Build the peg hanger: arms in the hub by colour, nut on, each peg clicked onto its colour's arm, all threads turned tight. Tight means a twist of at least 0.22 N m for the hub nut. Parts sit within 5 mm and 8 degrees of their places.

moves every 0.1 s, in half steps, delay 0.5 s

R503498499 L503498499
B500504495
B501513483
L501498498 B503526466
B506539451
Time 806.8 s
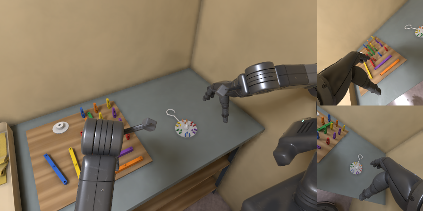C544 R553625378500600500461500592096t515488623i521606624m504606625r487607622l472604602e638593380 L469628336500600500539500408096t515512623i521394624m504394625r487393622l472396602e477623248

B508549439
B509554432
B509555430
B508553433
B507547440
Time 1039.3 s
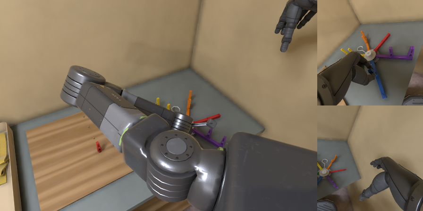C544 R586561384500600499533501594096t515488623i521606624m504606625r487607622l472604602e644535321 L535669380520598498494499400002t516467624i517445625m506455563r490457555l478458551e452588357

Lt500489497i501510497
hold
hold
Lt500484495i502514494
L499510497t500483495i502515494
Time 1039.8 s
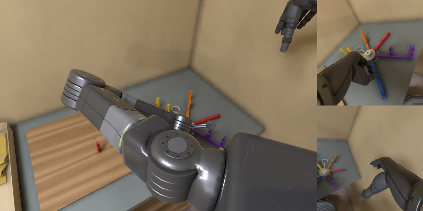C544 R586561384500600499533501594096t515488623i521606624m504606625r487607622l472604602e644535321 L535671381520598499494500400002t517467624i517445625m506455563r490457555l478458551e452591357

L499514497i502515494
L499516497
L497520496
L497522496
Li503517493
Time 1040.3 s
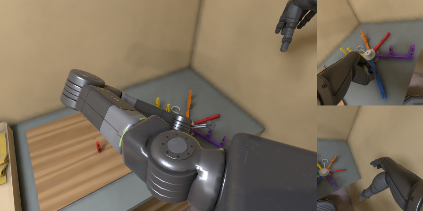C544 R586561384500600499533501594096t515488623i521606624m504606625r487607622l472604602e643535321 L535671381520598499494500400002t517467624i517445625m506455563r490457555l478458551e452590357

hold
hold
Lt501480493i504520491
Lt501479492i504521490
L498522495
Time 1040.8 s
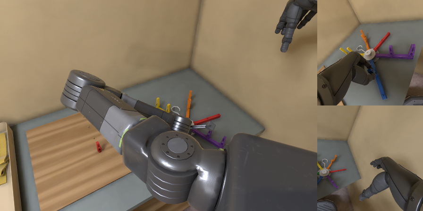C544 R586561383500600499533501594096t515488623i521606624m504606625r487607622l472604602e643535321 L535672381521598499494501400002t516467624i516445625m506455563r490457555l478458551e452591357

L498524495
L496526494
L495528496
hold
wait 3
L495516496
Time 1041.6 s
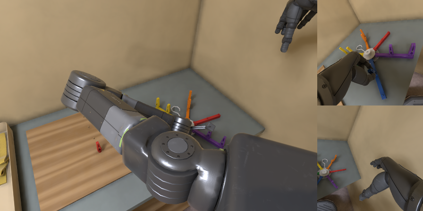C544 R586561383500600499533501594096t515488623i521606624m504606625r487607622l472604602e643535321 L535673381521598499494501400002t517467624i517445625m506455563r490457555l478458551e452591357

L497510496
L499504497
L499500497497502501500
L495498497499506502500
L492500498500512500500t501484495i503516494
L492500498500510500500t500494498i500505498
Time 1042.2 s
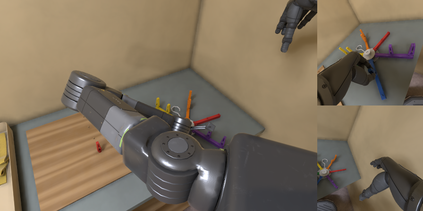C544 R586561383500600499533501594096t515488623i521606624m504606625r487607622l472604602e643535321 L535673381521598499493501400002t517467624i517445625m506455563r490457555l478458551e452592357

Lt500501500i499500500
Lt499501500i499499500
L501494498t499502500i499499500
L501474498t499502500i499498500
L499454502t499497500i499503499m500501511r500503511l501503509
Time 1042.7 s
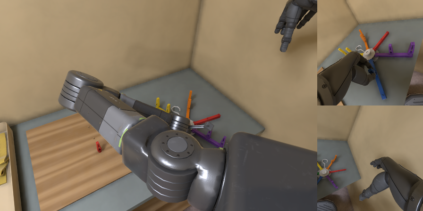C544 R586561384500600499533501594096t515488623i521606624m504606625r487607622l472604602e643535321 L534672381520598497489499401002t517467624i519445625m506455563r490457555l478458551e451591355

L489446519501500503500t500488497i501512496m500501509r500502509l501503507
L470454544501500507500t501480494i503519492m500500504r500501504l501501503e479468479
L443470579503500512500t499501501i499497501m500500503r500500503l500500503
L420484599502500519500t500498500i500499500m500500502r500500501l500500501
L414496579503500521500t500497500i500501500m500500501r500499500l500500501
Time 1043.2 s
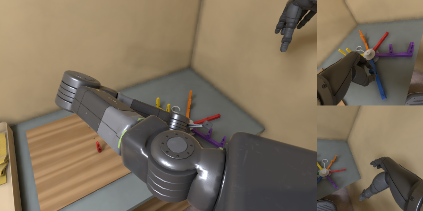C544 R586561384500600499533501594096t515488623i521606624m504606625r487607622l472604602e643535321 L533670381520598497488499401006t516470624i516442625m506456563r490457556l478458551e449590354

L428496539505502522500t500499501i500500502m500500502r500500501l500500501
L451498501505500518500t499499501
L471496486503500512500t499498501i500501501
L490498484501500507500t499496500r500500501
L497498492t500496500
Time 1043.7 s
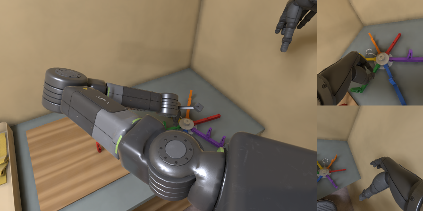C544 R586561384500600499533501594096t515488623i521606624m504606625r487607622l472604602e644535321 L521662397511599498488499401000t516463623i517448624m506457573r490460565l478461558e444584349

Lt501495498i501507498m500500499
Lt501493497i501508497m500500497r500500497l501500497
Lt501496498i501506498
Lm500500497r500500497
Lm500500497r500500497l500499498
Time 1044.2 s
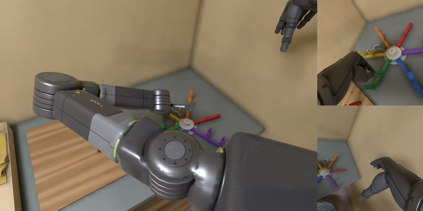C544 R586561384500600499533501594096t515488623i521606624m504606625r487607622l472604602e644535321 L511662398500600500487500401000t515461625i517448626m506457575r490460566l478461559e441584344

L503498499i501504499m500500497r500499498
L501498503r500499498
L500500504
L500506504t500496499
L501510503
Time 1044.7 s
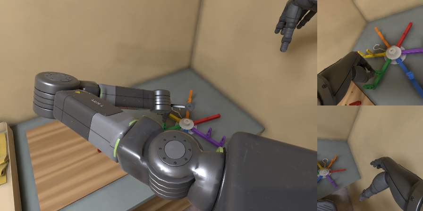C544 R586561384500600499533501594096t515488623i521606624m504606625r487607622l472604602e644535321 L511662398500600500487500401000t515460624i517449625m506457571r490460563l479461556e441584344

L502512501
L503512499t500496499
L501512498
L499514497t501493497i501507497
L499520497t502484494i502515494m500499499l500500499
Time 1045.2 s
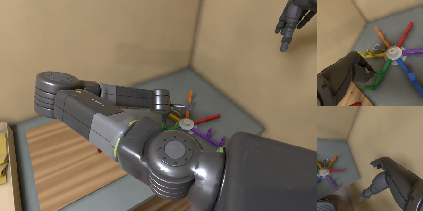C544 R586561384500600499533501594096t515488623i521606624m504606625r487607622l472604602e644535321 L511663399500600500487500401000t515461624i517449625m506457569r490459561l479460555e441584344

L499524497t503477490i504522489m500499498r500499498l500500498
L497526496m500500497r500499497l500499498
Lt502478491i502523488m500500497l500499498
L495526496i504523489m500500497r500499498l500499498
hold
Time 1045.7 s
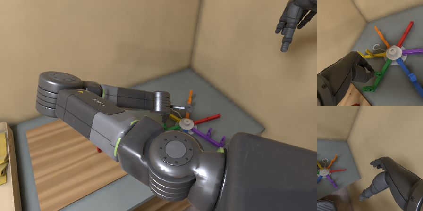C544 R586561383500600499533501594096t515488623i521606624m504606625r487607622l472604602e644535321 L511665400500600501487501401000t515461624i517450625m506457569r490459561l479460555e442584345

hold
L495526496m500499499r499499499l500500499
hold
L497518496m500499499
L497510496r500500499
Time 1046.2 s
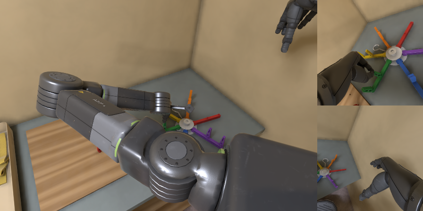C544 R586561383500600499533500594096t515488623i521606624m504606625r487607622l472604602e643535321 L512665400501600501487501401000t513459623i517451625m506456564r490458557l478458552e442585346

L500494500
L502480501i504522489
L503474499t503487495i502513494m500501502r500501502l501500501
L502474496t502502499i499495499m500502507r500501503l501502505
L494474493502496501500t502513501i498482501m500500508r500502508l500501506
L480472491501488503500t501515501i498482501m500501509r500501505l501502507
L447478481500472509500t501512501m500500505
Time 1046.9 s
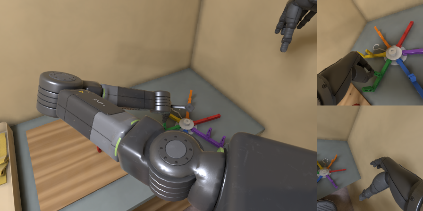C544 R586561384500600499533501594096t515488623i521606624m504606625r487607622l472604602e643535321 L512665400500600500487500401000t513460624i517451625m506455563r490457556l478458551e442584346

L412490471498456513500r500500502
L376498463498440519500t500502500m500500501r500500502l500500501
L359500457497432521500r500500502
L365502458495432520500
L388508465494444517500r500501501
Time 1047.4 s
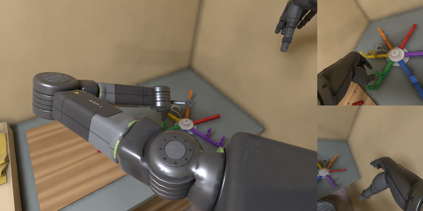C544 R586561384500600499533501594096t515488623i521606624m504606625r487607622l472604602e644535321 L509659399499600500492500400011t515471624i515435626m506456573r490459563l478461558e440584343

L428520479495462511500
L461532488497480507500r500501501
L486530496498492504500
L496518498
hold
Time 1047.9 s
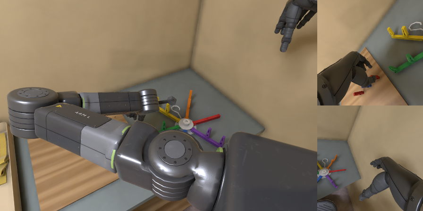C544 R586561384500600499533501594096t515488623i521606624m504606625r487607622l472604602e644535321 L479659390486599494541500409015t515475624i515432626m506456574r490459565l478461559e434585330

hold
hold
L503502499
L504508500
L504522500
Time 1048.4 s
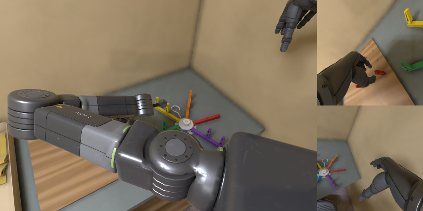C544 R586561384500600499533501594096t515488623i521606624m504606625r487607622l472604602e644535321 L471665388483598490553500415016t515475624i515432626m506456574r490460566l478461559e433585330

L503536499
L501546498
L501546498t500497500i500505500
L503532499t500495500i500507500
L503518499t500495500i500507500
L503506499t500495500i501507500
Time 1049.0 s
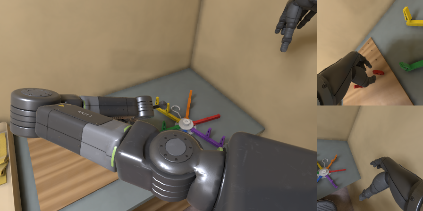C544 R586561384500600499533501594096t515488623i521606624m504606625r487607622l472604602e644535321 L472668388483598490552500415016t515475624i515432626m506456574r490460566l478461559e434585331

L501502498t500496500i501507500
Lt500496500i501507500
Lt500496500i501507499
Lt500498499i501505498
Lt500494498i501509497m500500499r500500499l500500499
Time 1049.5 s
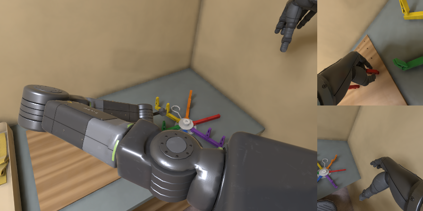C544 R586561384500600499533501594096t515488623i521606624m504606625r487607622l472604602e644535321 L472676388483598490552500415008t515470624i515439626m507457574r490460566l478461559e436587336

Lt501489496i502512495m500500497r500500497l501500497
L502496496t501488496i502513495m500500497
L502490496m500500497r500500497l501499497
L503466499t501490497i502511496m500500497r500500497l501499497
L508436502t501494499i501507498m500500497
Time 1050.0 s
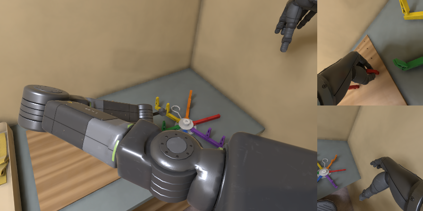C544 R586561384500600499533501594096t515488623i521606624m504606625r487607622l472604602e644535321 L472676389483598490552500415002t515468625i516444626m507457573r490460566l478461559e436587336

L526408506500502500500i501506498m500500497r500500497l500500498
L553392514501502498500t501494499m500499498r500499498l500499499
L586396528501504498500t501493498i501507498
Re498500499 L620418541501506498500t501491498i501508498r500499499l500499499e555478595
L645448549501508498500t501490497i502510497m500500498r500499498e584472626
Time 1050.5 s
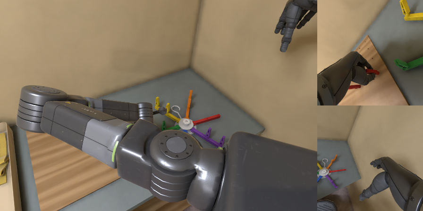C544 R586561384500600499533501594096t515488623i521606624m504606625r487607622l472604602e644535321 L472673389483598490552500415001t515467624i516445626m507456568r490460561l479460555e436586335

L657474552501508498500t501494499i501507498m500500499l500500499
L661490552502508496500t501494498r500499499
L662498550500508496500t501493498i501509497
L660498550503508495500t501491498
L658498549503508495500t501490497i502511496m500500499r499499499l500500499e639498575
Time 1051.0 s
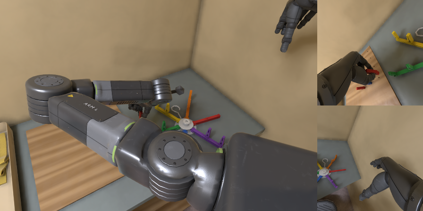C544 R586561383500600499533500594096t515488623i521606624m504606625r487607622l472604602e644535321 L490651394484598491550500413002t515467624i516445626m507455566r490459559l479459553e439584341

L658500551503508495500t501489497i502512496l500499499
L656508550503510495500t501488496i502513495m500500498
L639530544502508496500r500499499
L612552535502506496500l500500499
L577570524502504496500i502512496e584542509
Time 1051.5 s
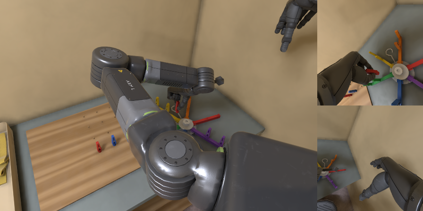C544 R586561384500600499533501594096t515488623i521606624m504606625r487607622l472604602e644535321 L528649408486599493544500410002t515467624i516445626m507455565r490458558l478459552e468581369

L543578512
L515568505503502499500
L502548501
L498524499t502491498i502509497
L501508498t502494499i501506498m500500501r500501501l501500501
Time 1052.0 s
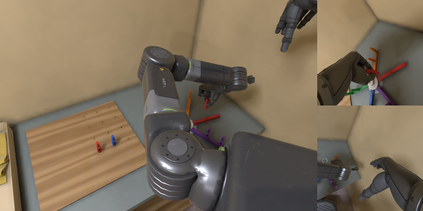C544 R586561384500600499533501594096t515488623i521606624m504606625r487607622l472604602e643535321 L561656419489599494539498408002t515467624i516446626m507455563r490457556l478458551e500585380

Lm500500502r500501502l501501502
L501498498m500500503
Lr500501502l501501502
hold
hold
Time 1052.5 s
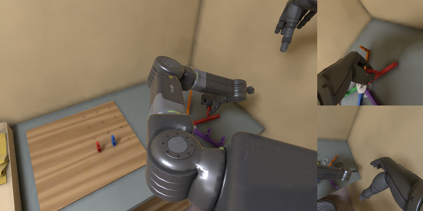C544 R586561384500600499533501595096t515488623i521606624m504606625r487607622l472604602e643535321 L565669420489599495538499407002t515467624i517445626m507455563r490457556l478458551e507593380

hold
hold
L500498496
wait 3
L498498499504500502500
L498500499507500503500
L499504497507500503500
L499508497505500503500
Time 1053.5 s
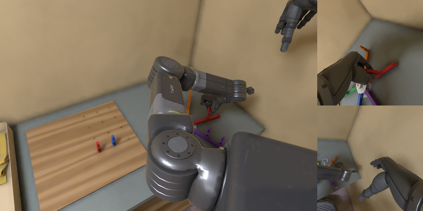C544 R586561384500600499533501594096t515488623i521606624m504606625r487607622l472604602e643535321 L565669420490599495538499407002t516468625i516445626m507455566r490458559l479460553e507593380

L499510497
L501510498
L501510498
L501510498
L499510497
L500510496t500492498i501507498
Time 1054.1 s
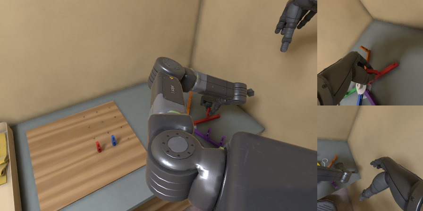C544 R586561384500600499533501594096t515488623i521606624m504606625r487607622l472604602e643535321 L564670420488599499538503407002t516468625i516445626m507455566r490458559l479460553e508594380

L499510497t500491497i501508497r500500499
Lt501490497i502509497m500500499r500499498l500499499
Lt502490497i502510496m500500498
Lt502489497i502511496m500500498r500499498l500499498
Lt502488497i501512496m500500498
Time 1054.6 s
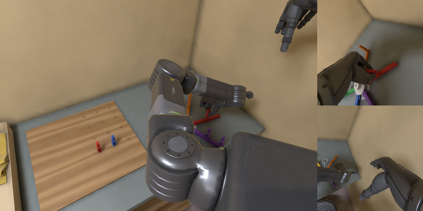C544 R586561384500600499533501594096t515488623i521606624m504606625r487607622l472604602e643535321 L564673420488599499538504407002t515468625i516445626m507455566r490458559l479460553e508595379

Lt503483494i503518493
Lt504481493i504521491
L499506497t504481493
L500510496
L500514496r500499499
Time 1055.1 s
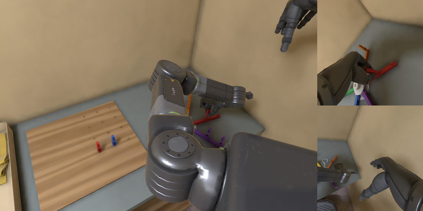C544 R586561384500600499533501594096t515488623i521606624m504606625r487607622l472604602e643535321 L564673420488599499538504407001t515467624i517445626m507455564r490457557l478459552e509596379

L498518495
L498520495
hold
hold
hold
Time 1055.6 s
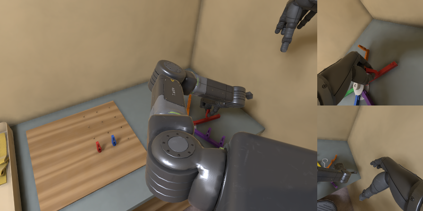C544 R586561384500600499533501594096t515488623i521606624m504606625r487607622l472604602e643535321 L564674420488599500538504407001t515466624i516445626m507455563r490457557l478459551e509596379

L500516496e503500499
L500520496
L500524496
L498528495t503481493i504521491
L498530495
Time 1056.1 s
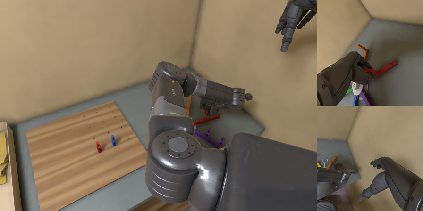C544 R586561384500600499533501594096t515488623i521606624m504606625r487607622l472604602e643535321 L564675420488599500538504408001t515466624i516446626m507455562r490456556l478458551e509597379

hold
hold
L498520495
L499512497
L499504497
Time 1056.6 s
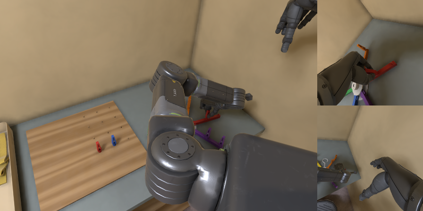C544 R586561383500600499533500594096t515488623i521606624m504606625r487607622l472604602e643535321 L564675420488599500538505408001t514467624i516446626m507455561r490456556l478458551e510596379

L501498498500504500500
L502496492500508500500
L503498488500514500500t502485496i503515494
L503498488t501495499i501506498m500499500
L501498494500506500500t500501500i499500500m500500499
Lt500501500i499499500
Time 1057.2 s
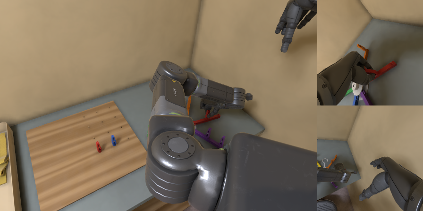C544 R586561384500600499533501594096t515488623i521606624m504606625r487607622l472604602e643535321 L564675421487599499538504407001t514467624i516446626m507455562r490456556l478458551e510596379

L499492497t500499500i500501500
L499474497t500500499i500500499
L492450498t500503499i500497499
L470432499500498500500t501510499i499486498m500500502r500500503l500501503e465458503
L441432498t501513500i499483498m500501507r500502506e438452499
